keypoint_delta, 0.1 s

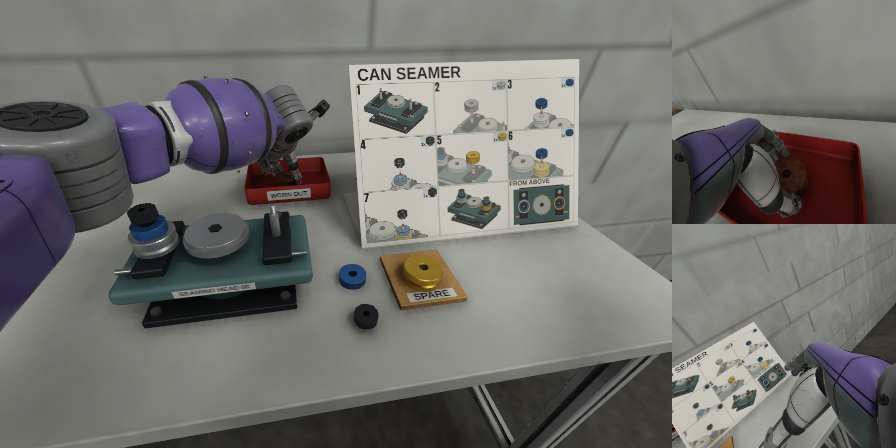R 394 115 188, -64 56 53, 66 4 75, 96, tips 15 -12 123, 21 106 124, 4 106 125, -13 107 122. L -113 314 619, 19 94 29, 76 5 -65, 53, tips 15 -11 124, 24 -80 125, 6 -79 126, -10 -43 56. Base. Camera 343, 0 59 81, 100 0 0

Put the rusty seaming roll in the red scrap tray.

R500500500 L500483500508501493492499507t500508500i500492500m500491500r500502504 B500500500
